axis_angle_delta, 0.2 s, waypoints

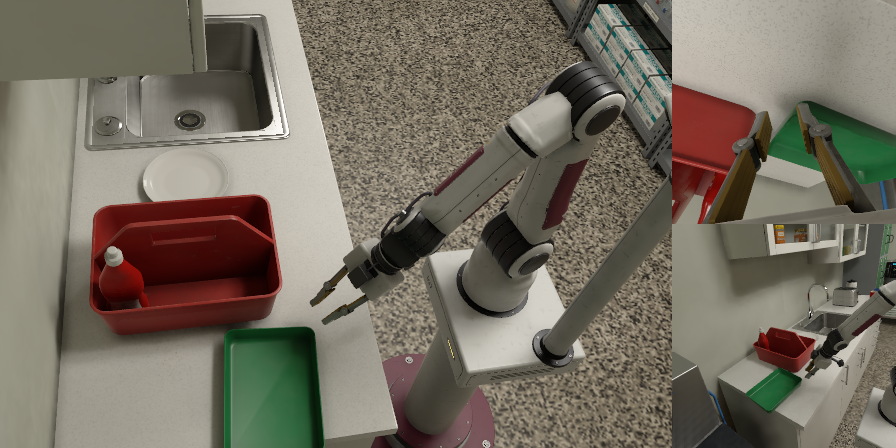R 433 66 75, 53 -1 -84, -43 86 -28, 32. Camera 650 692 1190, -20 -59 -79, -98 19 10

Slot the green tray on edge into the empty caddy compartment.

position: 0.5 3.1 0.2; rotation: 0.11 -0.39 0.92 12.0; gripper: 3.1
